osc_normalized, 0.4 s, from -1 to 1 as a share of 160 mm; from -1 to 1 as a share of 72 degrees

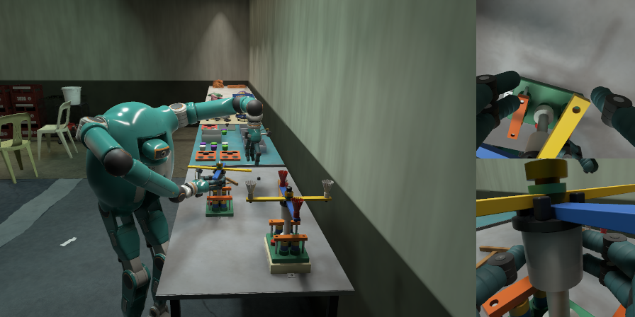R 392 136 945, 8 100 0, 100 -8 -1, 42, tips 0 -32 145, 12 28 146, -12 27 147. L 494 258 1024, 1 -1 -100, 82 -57 1, 61, tips 0 40 146, 12 -38 147, -12 -39 146. Base. Camera 1394 -1024 1506, -58 76 -29, 79 61 1

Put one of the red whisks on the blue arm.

[0.000, 0.000, 0.000, 0.000, 0.000, 0.000, 0.57, 0.000, 0.000, 0.000, 0.000, 0.000, 0.000, 0.000, 0.000, 0.000, 0.305, 0.374, -0.102, 0.005, 0.002, 0.210, 0.02, 0.000, 0.000, 0.000, 0.000, 0.000, 0.000, 0.000, 0.000, 0.000, 0.000, 0.000, 0.000]
